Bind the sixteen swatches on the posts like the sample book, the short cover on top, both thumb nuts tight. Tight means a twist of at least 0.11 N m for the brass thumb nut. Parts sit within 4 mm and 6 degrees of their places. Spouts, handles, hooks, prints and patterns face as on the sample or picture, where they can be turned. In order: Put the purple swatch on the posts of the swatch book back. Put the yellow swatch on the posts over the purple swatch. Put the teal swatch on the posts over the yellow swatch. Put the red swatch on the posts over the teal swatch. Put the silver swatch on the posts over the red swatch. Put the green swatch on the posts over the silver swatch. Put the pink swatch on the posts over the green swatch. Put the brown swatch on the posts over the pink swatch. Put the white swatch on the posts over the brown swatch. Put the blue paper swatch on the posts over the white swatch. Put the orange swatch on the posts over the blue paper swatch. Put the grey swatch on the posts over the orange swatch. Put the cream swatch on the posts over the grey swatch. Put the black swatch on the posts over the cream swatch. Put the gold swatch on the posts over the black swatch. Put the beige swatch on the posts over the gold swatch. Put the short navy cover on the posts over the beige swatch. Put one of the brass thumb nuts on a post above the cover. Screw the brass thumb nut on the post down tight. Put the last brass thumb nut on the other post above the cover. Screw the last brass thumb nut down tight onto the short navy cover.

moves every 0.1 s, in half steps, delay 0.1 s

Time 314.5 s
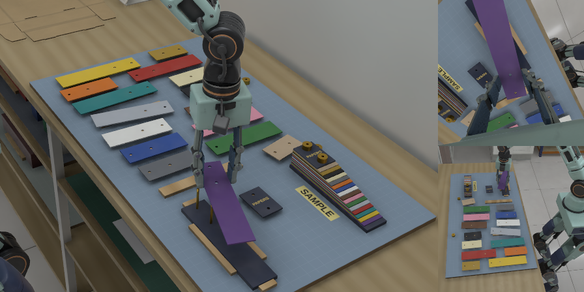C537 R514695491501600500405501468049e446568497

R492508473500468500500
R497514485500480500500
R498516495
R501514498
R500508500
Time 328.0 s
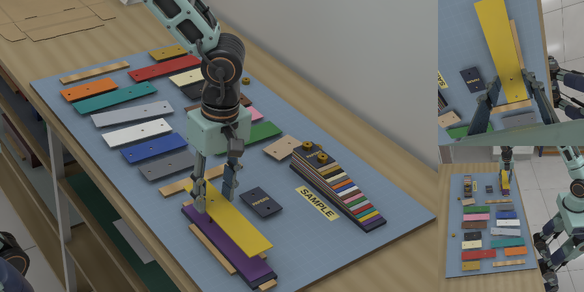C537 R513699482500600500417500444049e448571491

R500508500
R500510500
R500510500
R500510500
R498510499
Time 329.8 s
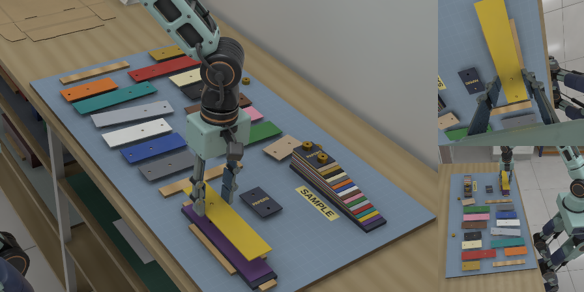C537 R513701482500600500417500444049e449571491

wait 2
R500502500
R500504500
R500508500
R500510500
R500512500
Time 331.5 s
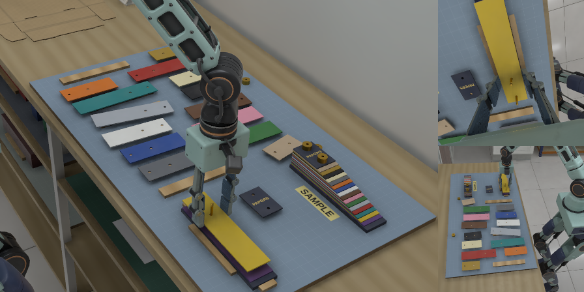C537 R513708482500600500417500444049e452575490

R500510500
R500510500
R500510500
hold
R500502500
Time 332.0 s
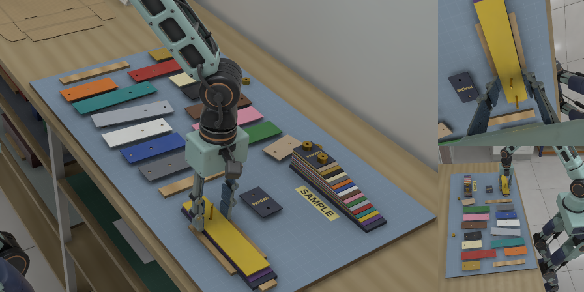C537 R513711482500600500417500444049e453577490

hold
hold
R500500500500500500510
R500500500500500500506
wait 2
R500496500
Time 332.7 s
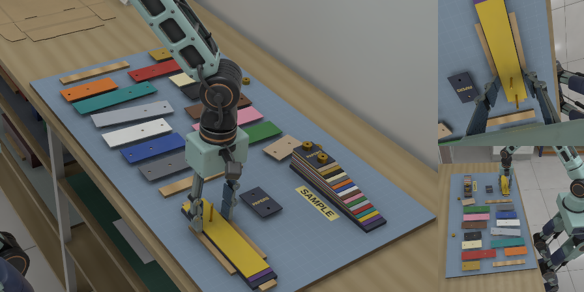C537 R513711482500600500417500444055e453577490

R500488500
R499470502
R497448505
R491440520500508500500
R480450541502518501500
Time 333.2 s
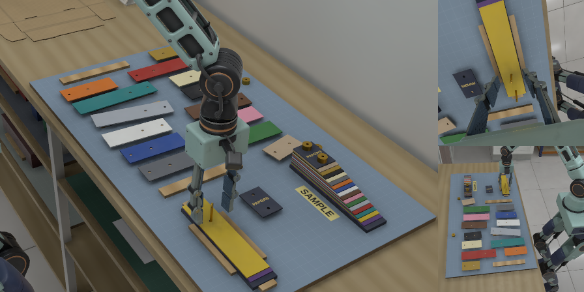C537 R513704483501600500417500444055e450573491

R470468568502528501500
R461484593500536500500
R453496609499542502500
R449500616499546502500
R450500614500546500500
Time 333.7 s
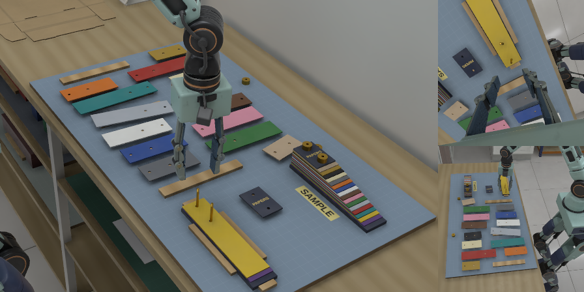C537 R504696504501600500405501470055e442564504

R452500615502546501500
R451500612502546501500
R449500616500548500500
R449498616500546500500
R452500615502546501500
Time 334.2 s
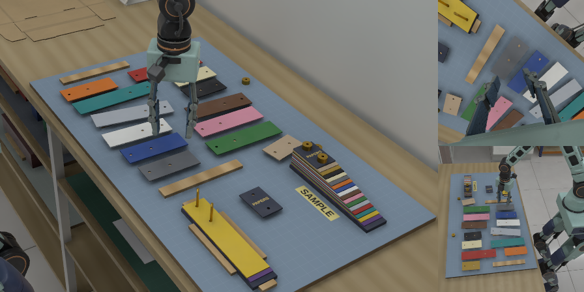C537 R490696535501600500401501514055e434560522

R450502614502546501500e469502565
R450500614502546501500
R451502617500546500500
R452508615500546500500
R452516610502544501500
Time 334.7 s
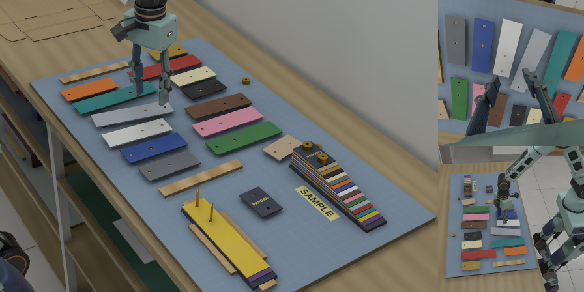C537 R477696567501600500416500555055e426560540

R454526602502542501500
R463530587502536501500
R474530561502526501500
R486522535503514499500
R495514513503506499500
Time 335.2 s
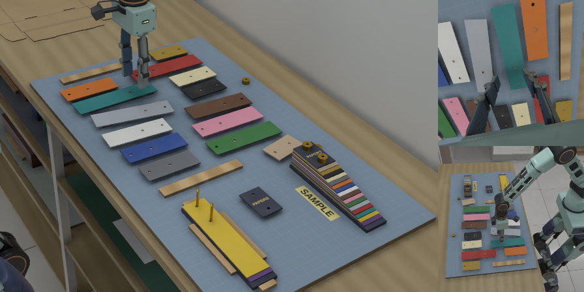C537 R466703593500600500441500581055e421567556

R498506504
R500502500
hold
hold
R500502500
R500506500
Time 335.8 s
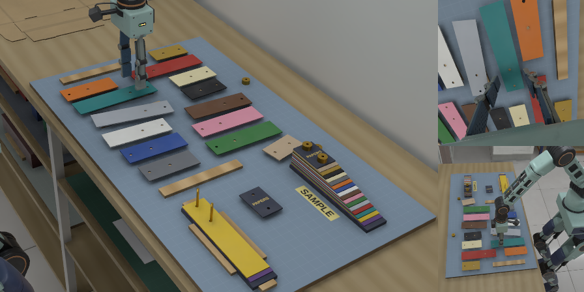C537 R465705595500600501443499582055e421568558

R501516498
R501524498
R500528500
R500526500498500499500
R500518500
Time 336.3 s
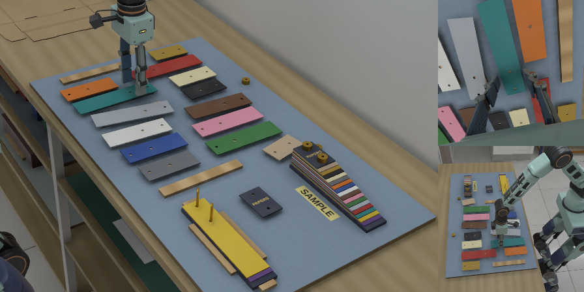C537 R465710595500600501443499582055e423571560

R502508501
hold
R500502500
R500500500500500500491
R500500500
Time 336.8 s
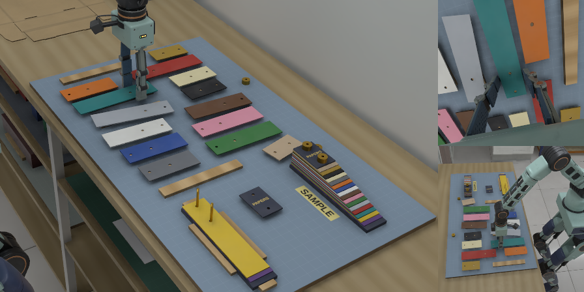C537 R465713595500600501443500582055e424573561

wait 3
R500500500500500500496
hold
hold
R500494500
R500484500
R499460497500498500500
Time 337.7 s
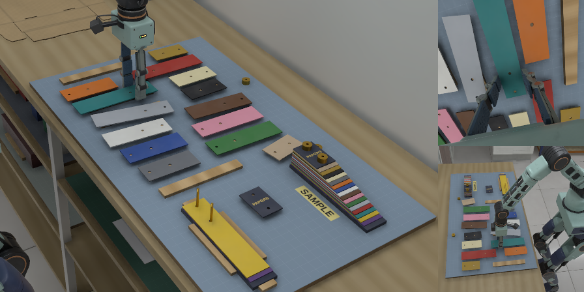C537 R465712595500600501443500582049e424572561

R503440490499496502500
R512434473499488502500
R522440451500480500500
R532460424500470500500
R540482404500462500500
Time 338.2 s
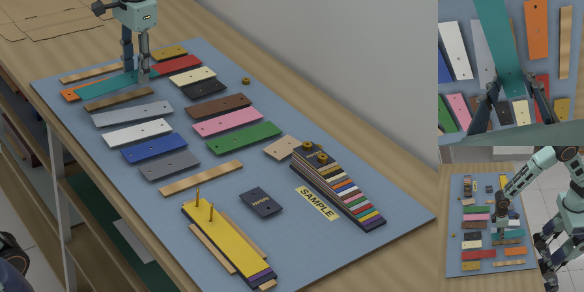C537 R468697589500600501436500577049e420563551

R546496393499456502500
R548500390499454502500
R546500389500454500500e528492447
R546500389500454500500
R546500389498454499500
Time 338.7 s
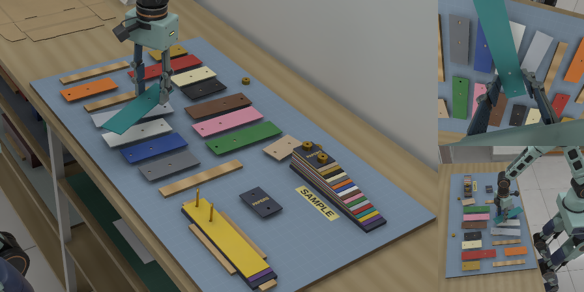C537 R480695560500600501411499545049e428559534

R547500391498454499500
R547500391498454499500
R548500390500454500500
R546502389500456500500
R546500389499456497500
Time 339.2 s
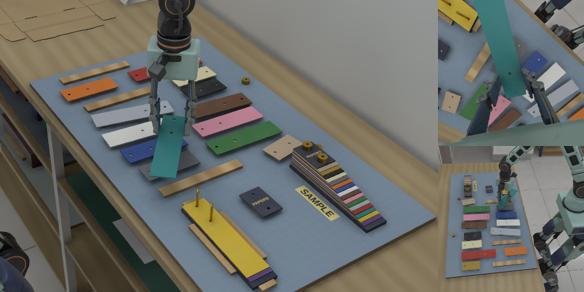C537 R493695529500600501400500502049e436560518

R548500390499454497500
R547500391498454499500
R545500395498456499500
R541502402500458500500
R533506422499468497500
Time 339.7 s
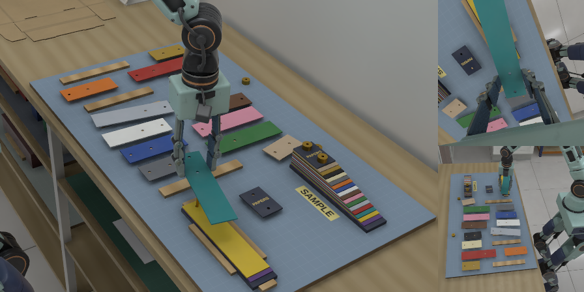C537 R506695498500600501408501460049e442564500

R525510445499478497500
R513512471498488499500
R506514489498494499500
R501512498
R499506502500500500500
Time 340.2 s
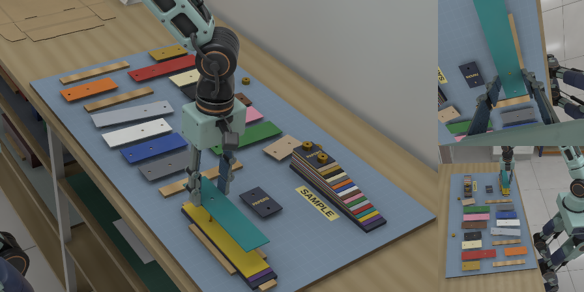C537 R511698485501600501417501444049e446569492

R499504502
hold
hold
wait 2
R500504500
R500506500e503504506
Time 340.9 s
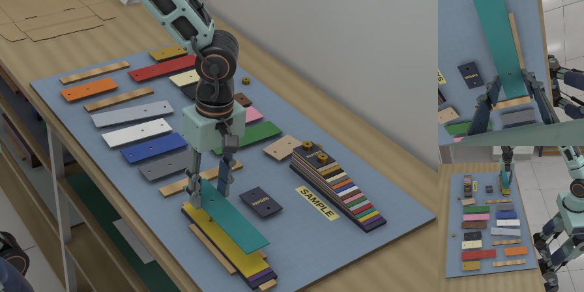C537 R511699485501600501417501444049e447569492

R500508500e505504507
R500510500
R500512500
R500512500
R500510500
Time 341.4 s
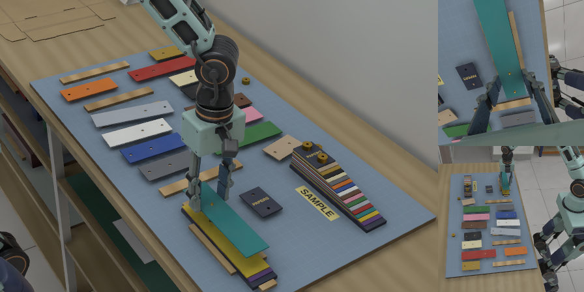C537 R511702485501600501417501444049e448571492

R500510500
R500510500
R500510500
R500510500
R500510500
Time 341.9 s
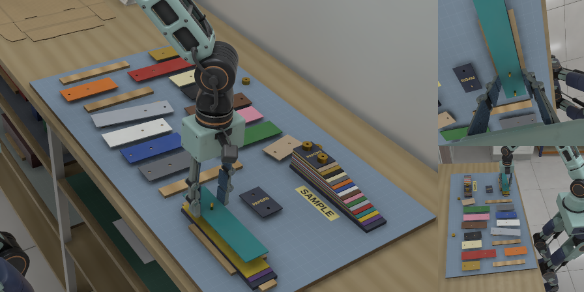C537 R511704485501600501417501444049e450572492

R500510500
R500510500
R500510500
R500512500
R500512500
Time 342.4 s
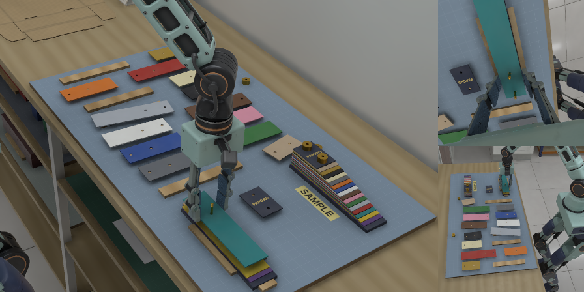C537 R511707485501600501417501444049e451574492

R500510500
R500510500
R500508500
hold
hold
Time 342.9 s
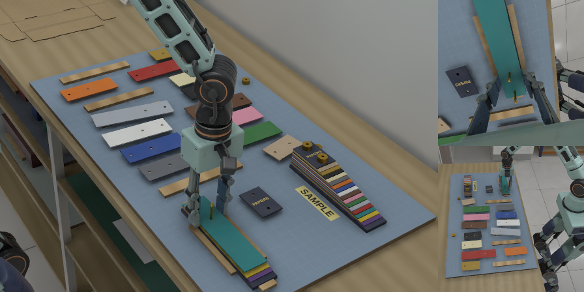C537 R511710485501600501417501444049e452575492

hold
R500500500500500500510
R500500500500500500506
hold
hold
R500496500
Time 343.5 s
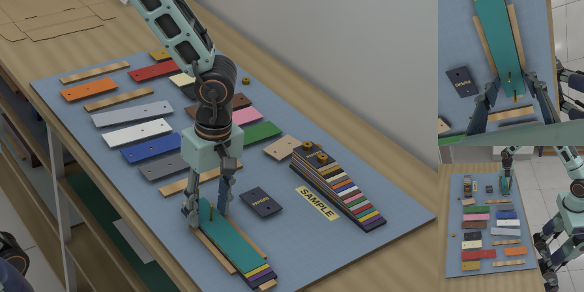C537 R511710485501600501417501444055e452575492

R500488500
R499470502
R499448506500502500500
R492442523500508500500
R485452549500516500500
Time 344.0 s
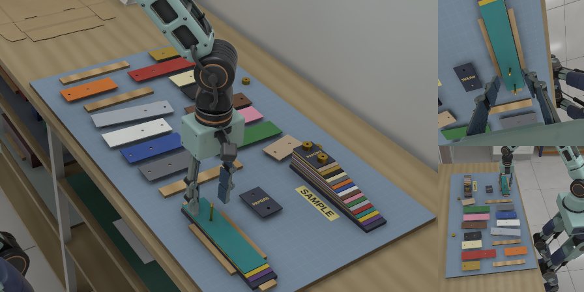C537 R511702486501600501417501445055e449571492

R479470577500526500500
R471486600501536503500
R465496615501540503500
R465500620500540500500
R466500622500540500500
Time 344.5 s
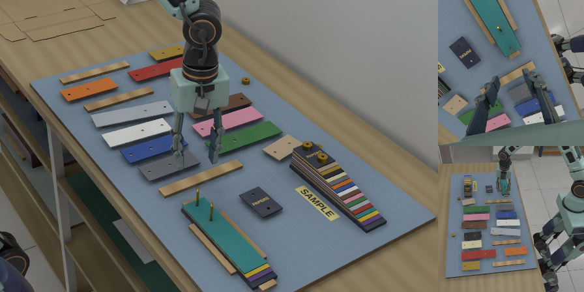C537 R504696512501600501404501472055e442564506

R465500620499542502500
R465502620501542503500
R464500622502542501500
R464500622500542500500
R464500622500542500500e475506573
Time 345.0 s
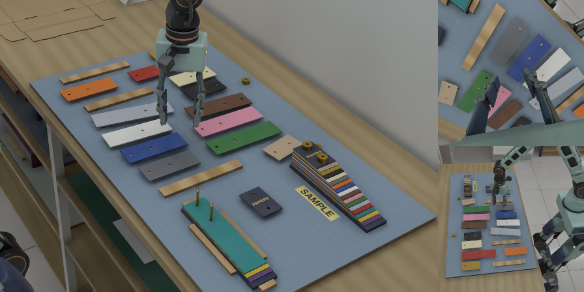C537 R494696545500600500401500511055e437562525

R466500622502542501500e476510571
R466500622502542501500
R465500620500542500500
R464500622500542500500
R466502622503540499500
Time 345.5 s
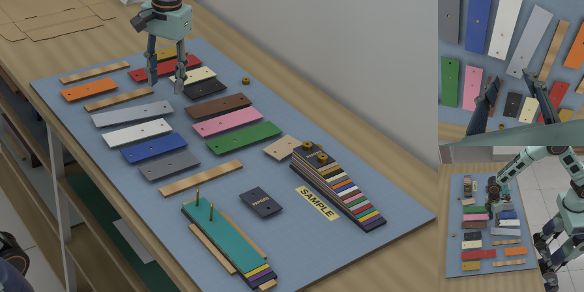C537 R484696579500600500413500549055e431565545

R465508620501540498500
R465516620500540500500
R467526612502538501500
R473530592503532499500
R481530565503524499500
